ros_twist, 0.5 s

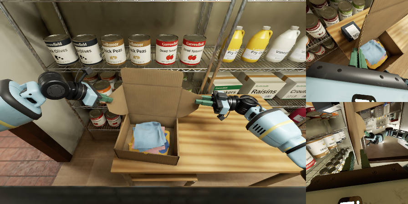R 512 -209 1063, 17 99 1, -99 17 0, 20. L 504 203 1072, 47 -53 -71, -75 -66 0, 2. Base. Head 0 44. Camera 103 0 1440, 72 0 -69, 0 -100 0

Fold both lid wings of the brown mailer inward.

right_twist: {linear: {x: 0.000, y: -0.001, z: 0.000}, angular: {x: 0.00, y: 0.00, z: 0.00}}
right_gripper: {position: 0.000}
left_twist: {linear: {x: 0.000, y: 0.000, z: 0.000}, angular: {x: 0.00, y: 0.00, z: 0.00}}
left_gripper: {position: 0.000}
cmd_vel: {linear: {x: 0.000, y: 0.000}, angular: {z: 0.000}}
head: {pan: 0.00, tilt: 0.00}
